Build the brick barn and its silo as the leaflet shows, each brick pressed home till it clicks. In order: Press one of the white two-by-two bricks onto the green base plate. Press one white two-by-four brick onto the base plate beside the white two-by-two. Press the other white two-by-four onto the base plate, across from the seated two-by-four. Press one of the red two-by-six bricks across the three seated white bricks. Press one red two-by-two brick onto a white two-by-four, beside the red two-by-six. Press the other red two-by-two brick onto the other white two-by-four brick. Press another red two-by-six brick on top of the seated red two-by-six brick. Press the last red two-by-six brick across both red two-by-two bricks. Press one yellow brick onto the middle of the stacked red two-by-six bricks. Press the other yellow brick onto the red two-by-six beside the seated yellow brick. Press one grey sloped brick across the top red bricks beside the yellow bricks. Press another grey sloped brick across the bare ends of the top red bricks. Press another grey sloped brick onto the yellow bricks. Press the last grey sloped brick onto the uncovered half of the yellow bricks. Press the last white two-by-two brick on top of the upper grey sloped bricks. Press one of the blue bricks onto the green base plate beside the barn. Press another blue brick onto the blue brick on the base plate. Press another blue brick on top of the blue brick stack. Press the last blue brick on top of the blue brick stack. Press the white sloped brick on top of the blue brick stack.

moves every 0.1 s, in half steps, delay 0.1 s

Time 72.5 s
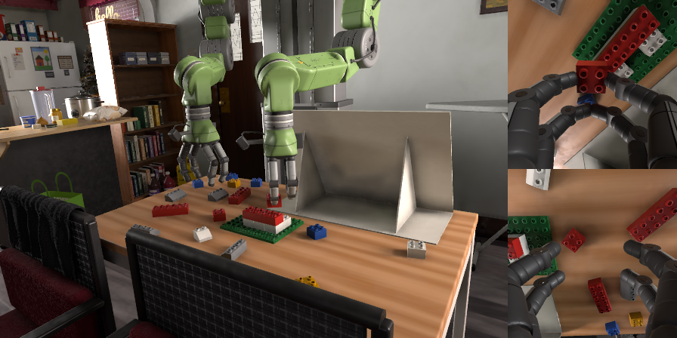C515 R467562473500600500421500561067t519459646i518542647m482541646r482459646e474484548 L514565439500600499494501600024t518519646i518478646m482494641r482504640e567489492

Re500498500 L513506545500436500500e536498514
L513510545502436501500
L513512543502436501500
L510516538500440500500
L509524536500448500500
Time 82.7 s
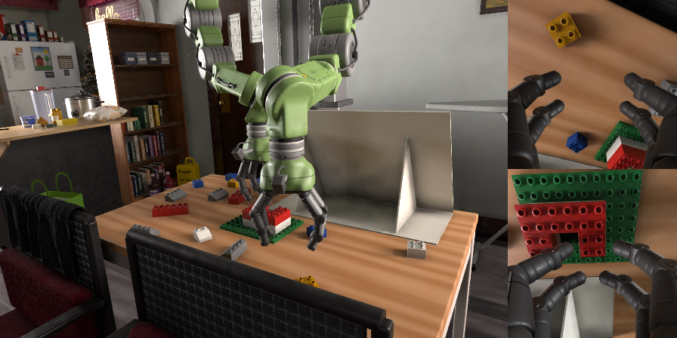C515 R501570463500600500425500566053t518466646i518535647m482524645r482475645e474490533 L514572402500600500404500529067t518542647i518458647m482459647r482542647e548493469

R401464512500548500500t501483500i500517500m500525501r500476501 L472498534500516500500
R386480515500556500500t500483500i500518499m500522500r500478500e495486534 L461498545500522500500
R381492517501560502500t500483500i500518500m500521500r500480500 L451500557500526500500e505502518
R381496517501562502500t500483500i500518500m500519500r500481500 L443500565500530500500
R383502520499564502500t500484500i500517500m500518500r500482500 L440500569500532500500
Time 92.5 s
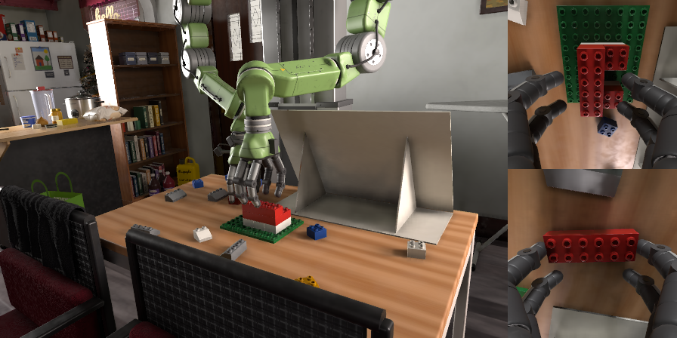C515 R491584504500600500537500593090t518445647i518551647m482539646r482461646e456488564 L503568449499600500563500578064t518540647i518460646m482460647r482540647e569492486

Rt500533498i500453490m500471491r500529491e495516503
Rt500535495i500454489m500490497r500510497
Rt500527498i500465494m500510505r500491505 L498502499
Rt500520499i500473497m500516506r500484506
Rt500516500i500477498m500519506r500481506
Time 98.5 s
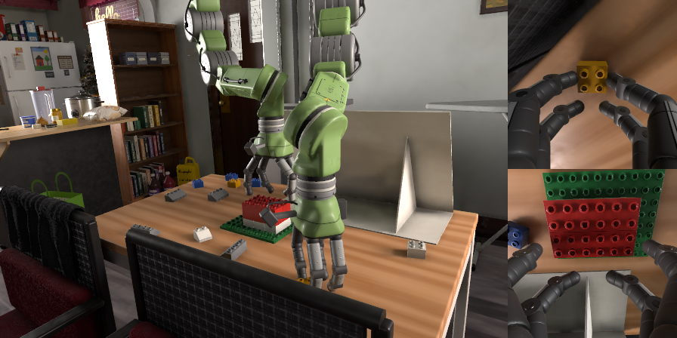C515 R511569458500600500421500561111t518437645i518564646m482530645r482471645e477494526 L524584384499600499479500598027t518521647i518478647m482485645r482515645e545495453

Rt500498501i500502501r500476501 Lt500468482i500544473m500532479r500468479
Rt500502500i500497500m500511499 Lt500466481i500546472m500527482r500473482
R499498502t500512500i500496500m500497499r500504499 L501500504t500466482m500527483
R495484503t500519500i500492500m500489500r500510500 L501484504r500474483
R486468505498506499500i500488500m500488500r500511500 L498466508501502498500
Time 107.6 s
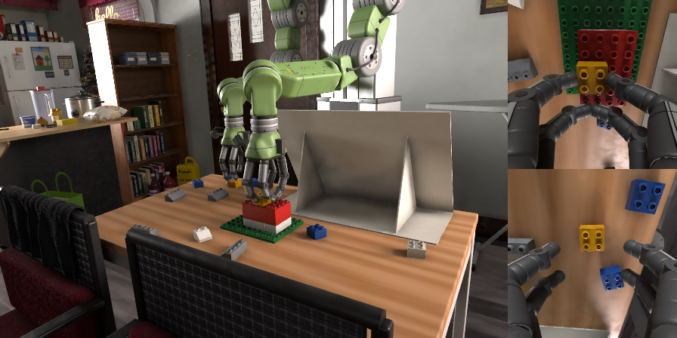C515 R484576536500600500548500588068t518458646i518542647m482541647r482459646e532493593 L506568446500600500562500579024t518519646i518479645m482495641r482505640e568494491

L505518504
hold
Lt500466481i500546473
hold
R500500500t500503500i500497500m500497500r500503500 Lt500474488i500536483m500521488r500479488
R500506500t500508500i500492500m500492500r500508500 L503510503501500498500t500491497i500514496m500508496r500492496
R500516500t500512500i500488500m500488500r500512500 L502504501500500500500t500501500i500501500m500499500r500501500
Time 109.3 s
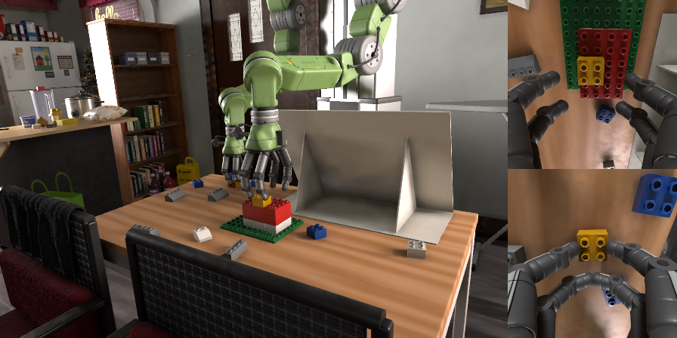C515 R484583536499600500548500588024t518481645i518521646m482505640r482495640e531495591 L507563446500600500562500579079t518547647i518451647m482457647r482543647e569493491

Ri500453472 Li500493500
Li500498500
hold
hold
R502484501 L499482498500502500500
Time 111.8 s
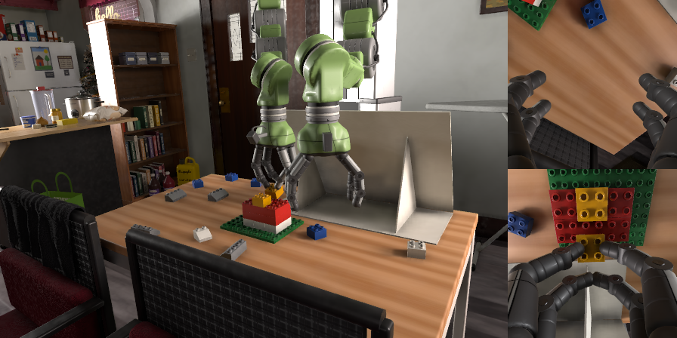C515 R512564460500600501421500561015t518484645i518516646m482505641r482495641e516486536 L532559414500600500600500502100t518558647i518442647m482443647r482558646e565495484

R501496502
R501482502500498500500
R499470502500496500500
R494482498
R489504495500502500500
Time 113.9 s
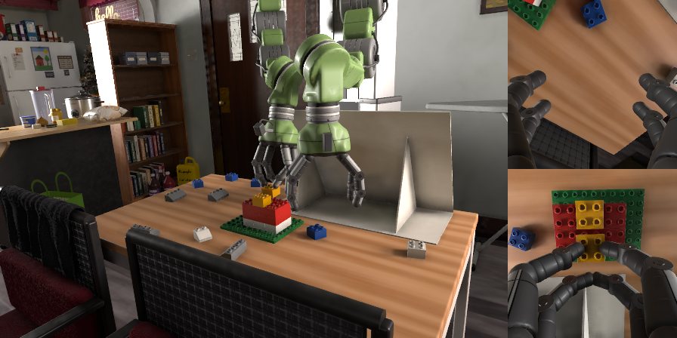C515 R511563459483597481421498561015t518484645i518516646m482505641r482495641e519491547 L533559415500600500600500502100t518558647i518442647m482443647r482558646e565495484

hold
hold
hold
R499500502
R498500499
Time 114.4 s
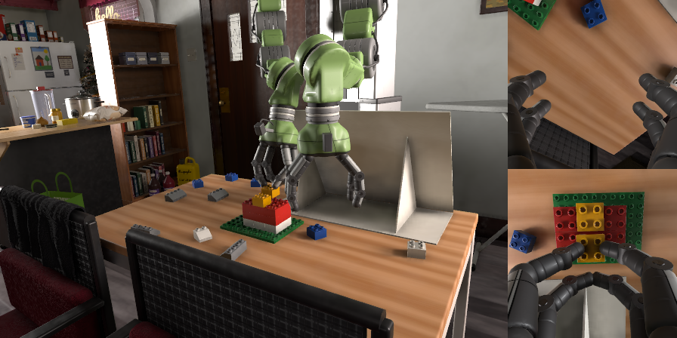C515 R511564459483597481421498561015t518484645i518516646m482505641r482495641e519492547 L532560414500600501600500502100t518558647i518442647m482443647r482558646e565495484

R498502499
R498504499
R500506500
R500506500
R501512504
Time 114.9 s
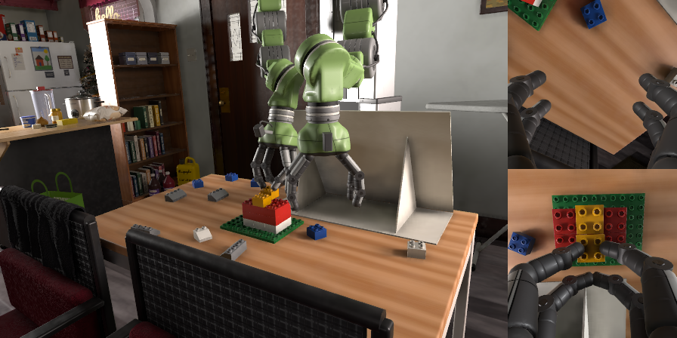C515 R510565459483597481421498561015t518484645i518516646m482505641r482495641e519492546 L532559414500600501600500502100t518558647i518442647m482443647r482558646e565495484

R500518506
R502522509502500499500
R502526509
R501522511504500499500
hold
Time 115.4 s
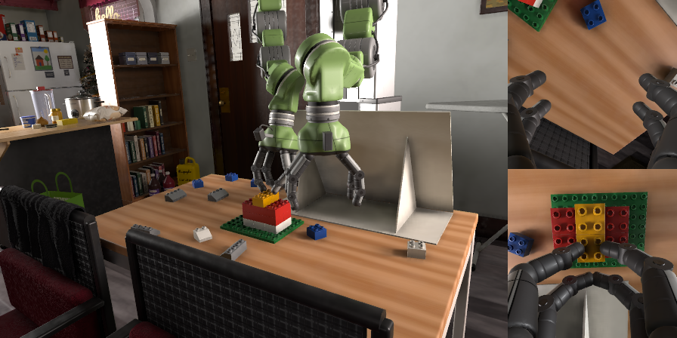C515 R510567458483597481421498561016t518485644i518516645m482505641r482495641e519492546 L532559415500600500600500502100t518558647i518442647m482443647r482558646e565495484

hold
R501524511506500500500
R501526511508500500500
R501528513
hold
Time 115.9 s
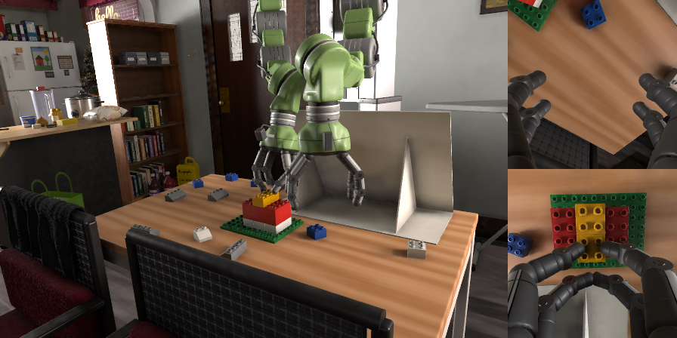C515 R510567458481596481421497561016t518485644i518517646m482505641r482495641e519492545 L533559415500600500600500502100t518558647i518442647m482443647r482558646e565495484

hold
R500532515509500498500
R500536515508500500500
R500538516
R500538516509500498500
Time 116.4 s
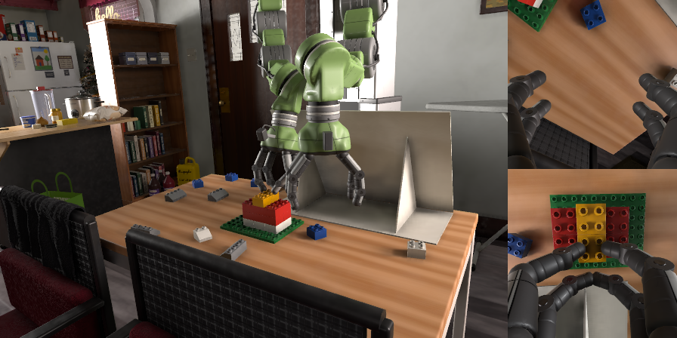C515 R510567458480596481421495561016t518486644i518517646m482505641r482495641e520491545 L533559415500600500600500502100t518558647i518442647m482443647r482558646e565495484

hold
hold
R499522512504500493500t500527486i500458473m500473482
R500508508501500490500t500519492i500467482m500482490r500518490
R501504504t500504499i500487495m500501501r500499501
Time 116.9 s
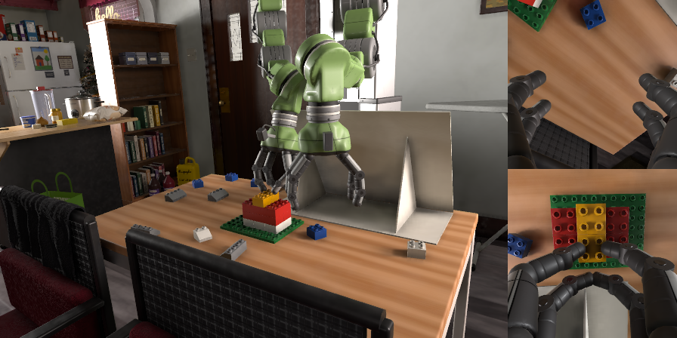C515 R510567458481596481421496561016t518485644i518517646m482505641r482495641e520492545 L533559415500600500600500502100t518558647i518442647m482443647r482558646e565495484

R501500502501500496500t500493502i500504500m500516505r500484505
R503498503t500491502i500506501m500517505r500483505
Rt500490503i500508502
R501496502i500505501
R499494504t500499500i500501500
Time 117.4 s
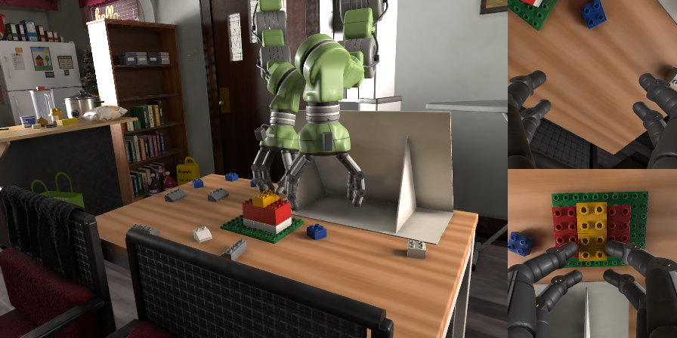C515 R511567458483597481421498561031t518476647i518523647m482521646r482479646e519492546 L532559414500600501600500502100t518558647i518442647m482443647r482558646e565495484

Rt500501499
hold
Rt500501500
hold
Rt500502500i500498500m500498500r500502500
R501500502t500505500i500495500m500495500r500504500
R501502502r500504500
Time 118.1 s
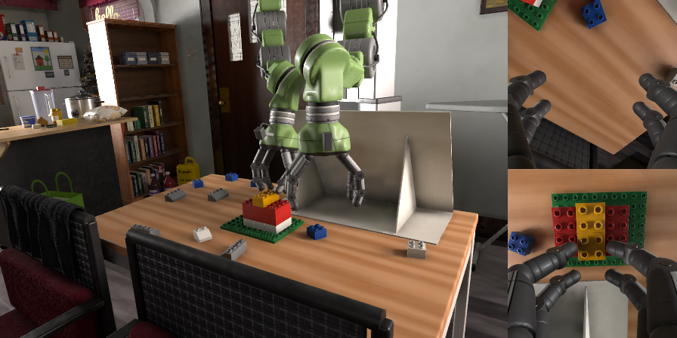C515 R511566459483597481421498561029t518477646i518523646m482522646r482478646e519492546 L532559414500600501600500502100t518558647i518442647m482443647r482558646e565495484

Rt500504500i500495500m500495500r500504500
Rt500504500i500495500m500496500r500504500
R499502502t500507497i500489496m500489496r500511496
R501506504t500518492i500474488m500474488r500526488
R500512506502500501500t500521490i500468483m500471484r500529484
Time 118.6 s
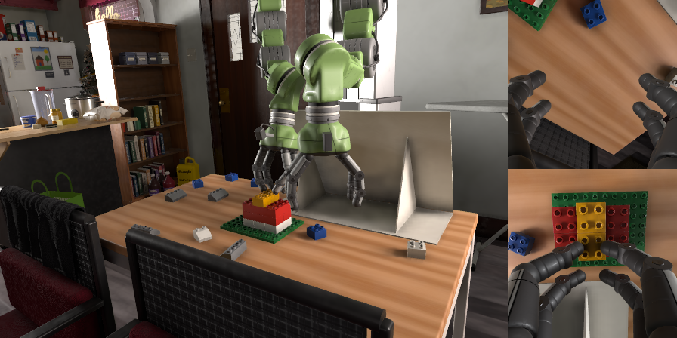C515 R511567459483597481421498561016t518484646i518517647m482514646r482486646e519492546 L532559414500600501600500502100t518558647i518442647m482443647r482558646e565495484

R502518509504500499500m500480488r500520489
R502522509t500519491i500470485m500483490r500517491
R501526511505500497500t500518492i500471486m500484492r500516492
Ri500472486m500485492r500515492
Rt500517492
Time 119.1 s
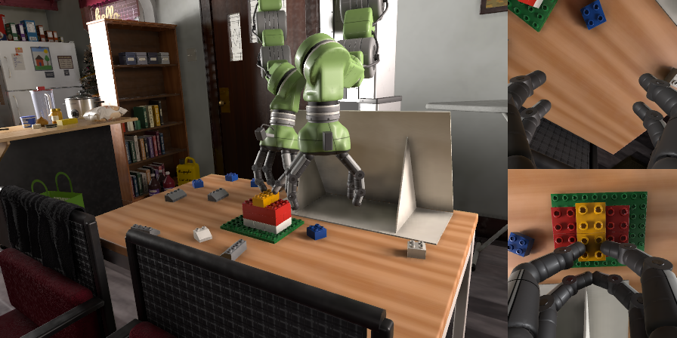C515 R511567458482597481421498562015t518485645i518517646m482505642r482494642e519492546 L533559415500600500600500502100t518558647i518442647m482443647r482558646e565495484

Rt500516493i500473487m500486492r500514493
hold
Rt500516493
R500516508503500497500t500509496i500481492m500494497r500506497
R500506506502500499500t500496500i500498498m500510502r500490502
R501500504502500499500t500487501i500510500m500522504r500479504
R501498502501500498500t500486502i500513501m500521504r500479504
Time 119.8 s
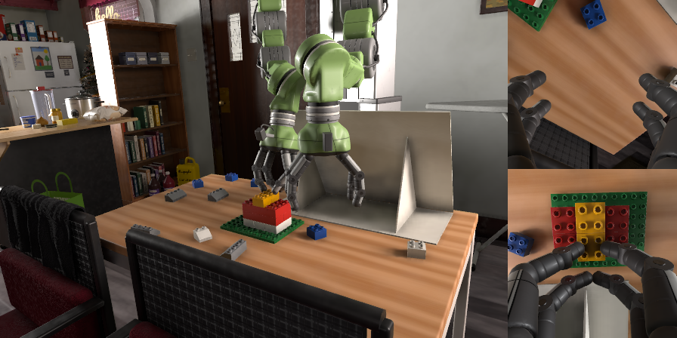C515 R510567459482597481421498561016t518484644i518517645m482510643r482490643e519492546 L532559414500600501600500502100t518558647i518442647m482443647r482558646e565495484

R501496502t500487502
R501492502t500496501i500505501m500506501
R501486504
R501482502t500501500
R501486502t500501500
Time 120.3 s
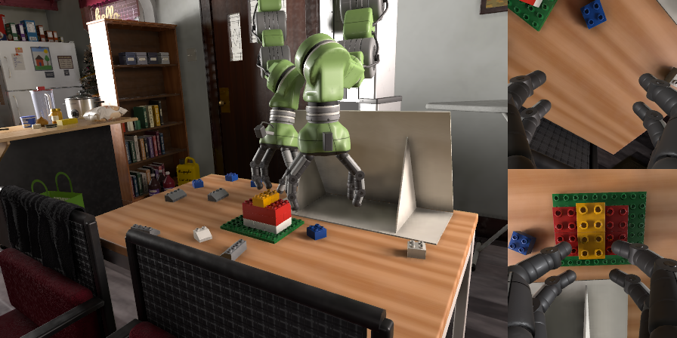C515 R511565459483597481421498561042t518471647i518529647m482528647r482472646e519492547 L532559415500600500600500502100t518558647i518442647m482443647r482558646e565495484

hold
hold
hold
R496498499522500481500t500506500i500494500m500494500r500505500
R495498496539500465500t500512500i500489500m500488500r500511500
R495492495528500472500t500513500i500488500m500488500r500512500
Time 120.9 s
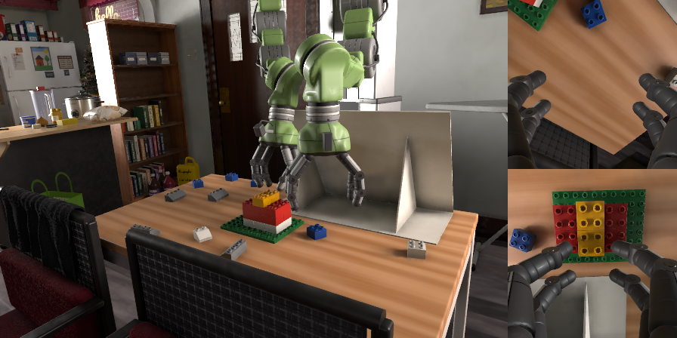C515 R511564459488598487421498561038t518473647i518527647m482527647r482473646e518490543 L532559415500600500600500502100t518558647i518442647m482443647r482558646e565495484

R499492498511500491500t500511500i500487500m500488500r500512500
Rt500505498i500493498m500493498r500507498
Rt500515493i500478490m500478490r500521491
R500498506t500502500i500498500m500498500r500503500
Rt500507498i500489496m500489496r500510496
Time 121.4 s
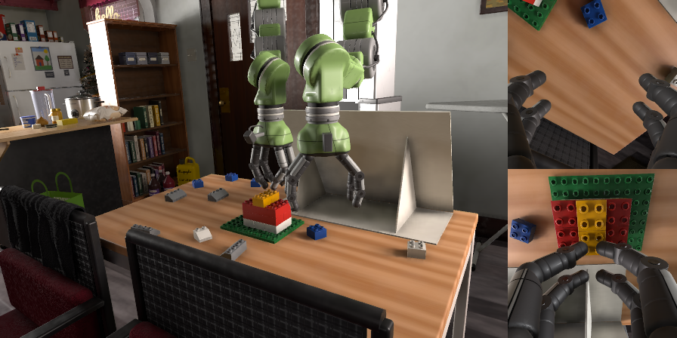C515 R510563458500600500421500561001t518491644i518508644m482508644r482491644e516485534 L532559414500600501600500502100t518558647i518442647m482443647r482558646e565495484

Rt500496503i500505504m500505503r500496503
R500502500i500505502
R499506502i500505502
R501510502t500499500
R503512505501500498500
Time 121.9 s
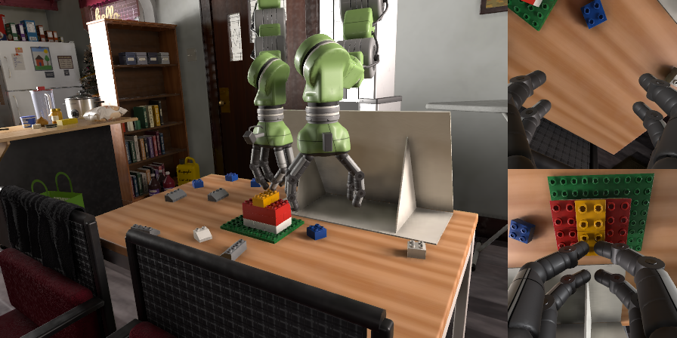C515 R510564458500600500421500561005t518489647i518510646m482510646r482490646e515485534 L532560414500600501600500502100t518558647i518442647m482443647r482558646e565495484

R502514509502500499500
R502518509
R504522509505500497500i500501502
R503524511i500502503
R503526511
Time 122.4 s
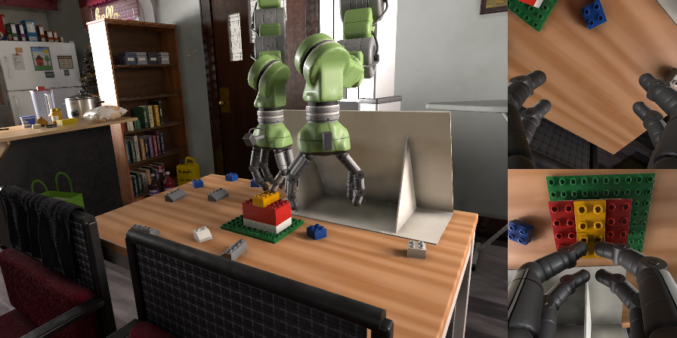C515 R510565458500600500421500562006t518488647i518510644m482511647r482489647e515485533 L532559415500600500600500502100t518558647i518442647m482443647r482558646e565495484

R503528511t500502500i500502504
Rt500504498i500500501m500495498r500505498
Rt500507497i500494499m500490496r500511496
Rt500511495i500490496m500485493r500515493
R501522513t500513494i500487496m500484492r500516492
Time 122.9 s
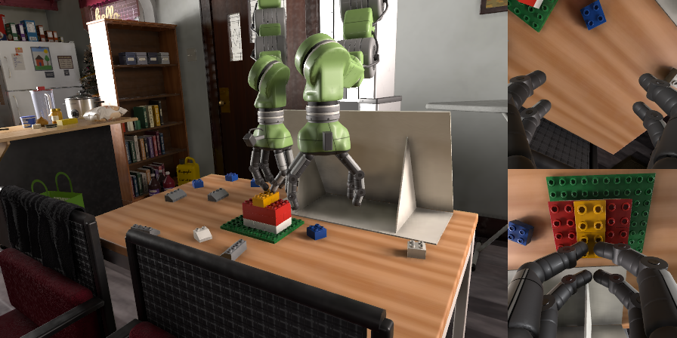C515 R510565458499600500421500562003t518489646i518508643m482507645r482493645e515485533 L533559415500600500600500502100t518558647i518442647m482443647r482558646e565495484

R497510512504500499500t500510496i500491496
R495500511502500501500i500490496m500484492r500515492
R495496509i500491496m500485493
R497492503500502500500t500496503i500507504m500506502r500494502
R500486500
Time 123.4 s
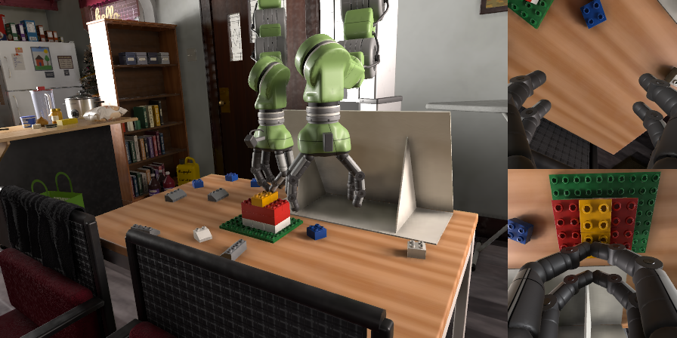C515 R510565458500600500421500561000t518493644i518504643m482505645r482495645e515486534 L532559414500600501600500502100t518558647i518442647m482443647r482558646e565495484

R502482501500500500500r500495502
hold
R501496502
hold
hold
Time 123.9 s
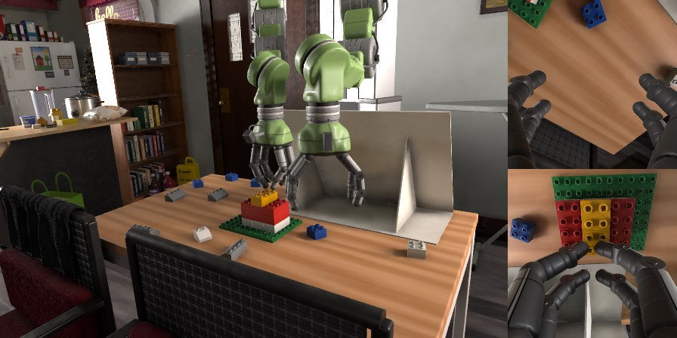C515 R510563458500600500421500561005t518489647i518511646m482511646r482489647e515485534 L532559414500600501600500502100t518558647i518442647m482443647r482558646e565495484

R501494504t500494500i500506500m500505500r500495500
R501490502t500490500i500510500m500510500r500490500
R501490502
R499490502
hold
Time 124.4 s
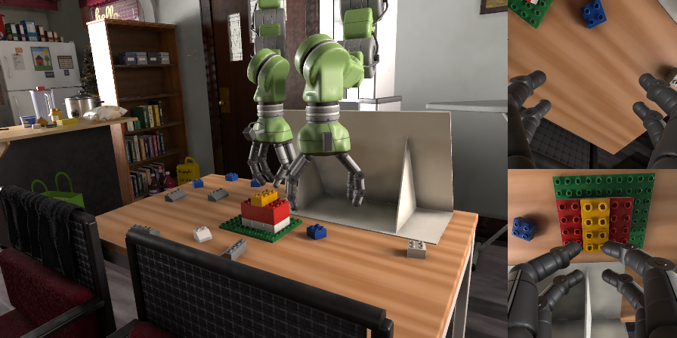C515 R510561458500600500421500561023t518480647i518519646m482520646r482481647e515485534 L532559414500600501600500502100t518558647i518442647m482443647r482558646e565495484

hold
R501498502
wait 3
R499498504t500506500i500495500m500495500r500505500
R496500505i500490500m500490500
R495508505t500506500i500496500m500495500r500505500
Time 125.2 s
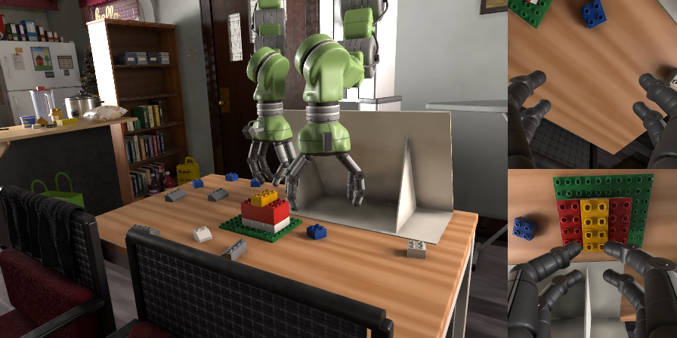C515 R510560458500600500421500561020t518483647i518518646m482519646r482481647e515485534 L532559414500600501600500502100t518558647i518442647m482443647r482558646e565495484

R496516505t500505500i500495500m500495500r500505500
R499512504t500502500i500499500m500499500r500503500
R499504502t500508496i500488495m500488495r500512495
R499506502t500501500i500498500m500498500r500503500
R501512504t500506498i500493497m500493497r500508497
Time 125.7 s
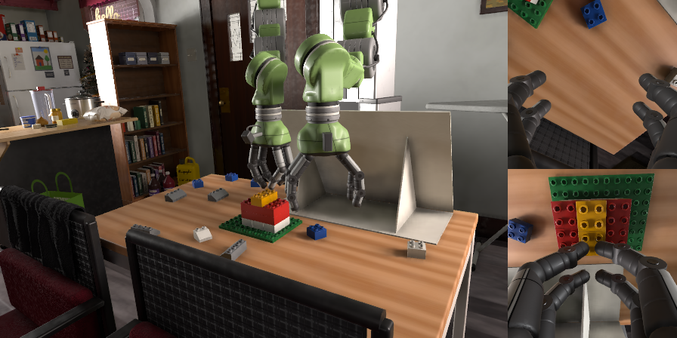C515 R509563459500600500421500561001t518491645i518508644m482508644r482491645e515485534 L532559414500600501600500502100t518558647i518442647m482443647r482558646e565495484

R501514504t500511495i500485493m500485493r500516493
R500516506502500499500t500497502i500503502m500503502r500497502
R499520510504500499500
R498524514504500499500r500495502
R498530514t500492504i500505503
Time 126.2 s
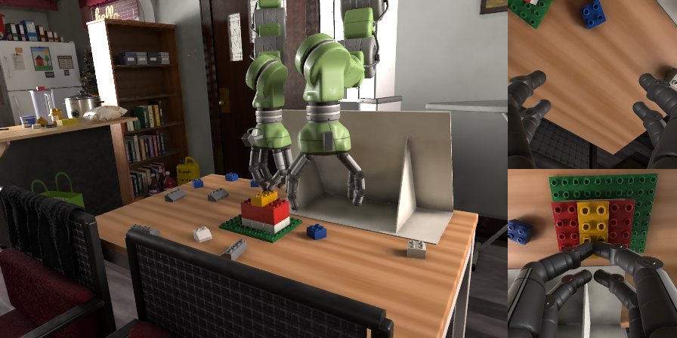C515 R510565458500600500421500561000t518495644i518507645m482510646r482490647e515485534 L533559415500600500600500502100t518558647i518442647m482443647r482558646e565495484

R500532516507500498500t500491504i500505502
Rt501489505
Rt501488505i500506503
Rt501487506i500507504
Rt500486507i500508504
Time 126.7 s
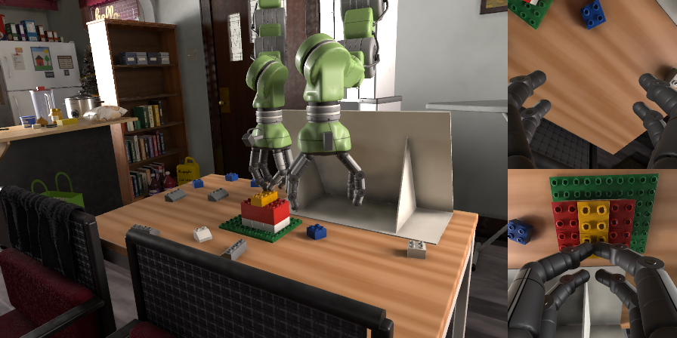C515 R510565459500600499421501561000t519494643i518507644m482511647r482489647e515486534 L533559415500600500600500502100t518558647i518442647m482443647r482558646e565495484

R498530514t500485507i500509505
R499520512506500500500t500483507i500510505
R497510510504500499500t500482508i500511505
R498506506502500499500t500482507i500512505
R499502504t500483506
R501496504t500499500i500509504
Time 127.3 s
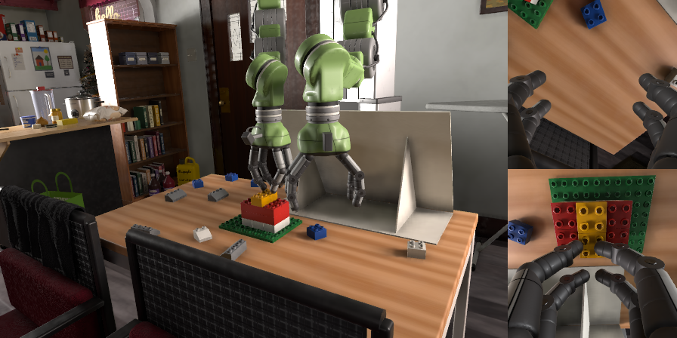C515 R509564459500600499421500561017t519477651i518510646m482511647r482489647e515486535 L532559414500600501600500502100t518558647i518442647m482443647r482558646e565495484

R501490504t500510497
Rt500511496i500506502
Rt500507497i500497498
Ri500494497
R501498502i500494498
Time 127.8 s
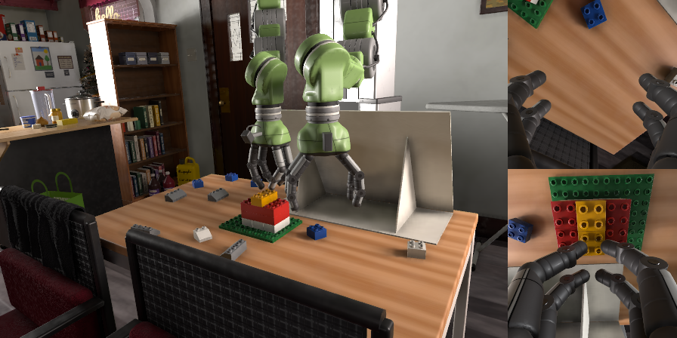C515 R509563459500600500421500561012t519488647i518516649m482511647r482489647e515486535 L532559414500600501600500502100t518558647i518442647m482443647r482558646e565495484

R501498502t500498500i500499499m500503500r500497500
R501494502t500492500i500506499m500509500r500492500
R501492502t500491500i500509499m500510500r500491500
R499490502
R499490502i500504500
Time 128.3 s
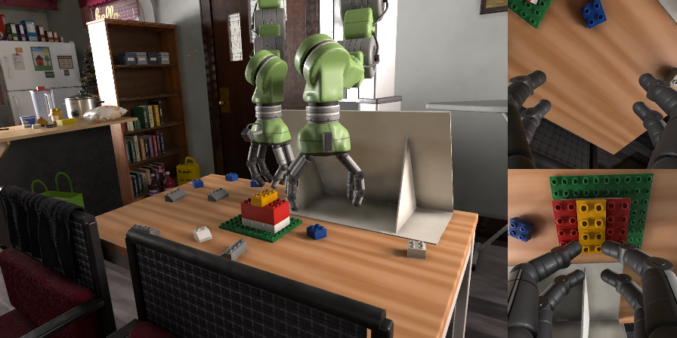C515 R509562459500600500421500561022t519481647i518519646m482519647r482481647e515485535 L532559414500600501600500502100t518558647i518442647m482443647r482558646e565495484

hold
R501498502
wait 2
R495484509500504500500t500497500i500503500m500502500r500497500 L489500503498514499500
R485470517500510500500t500492500i500508500m500508500r500492500 L476502506498530499500e495508495
R461472535500522500500t500487500i500513500m500513500r500487500e489498532 L458506511500550500500e491512489
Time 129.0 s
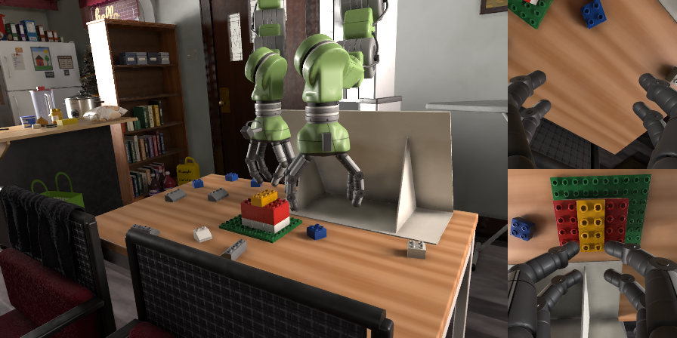C515 R509560459500600500421500562027t519478647i518522646m482521647r482479647e515485535 L531560414500600500600500498100t518558647i518442647m482443647r482558646e565495484

R436482553499536502500t500484500i500516500m500517500r500483500 L444510514500568500500
R419498567500548500500t500483500i500518500m500518500r500482500 L434510515500580500500
R411510575500554500500t500483500i500518500m500518500r500481500 L429514516500586500500
R409516577500556500500t500483500i500519500m500518500r500482500 L425512515499588502500
R409520577502556501500t500488500m500513500r500487500 L424512514499588502500
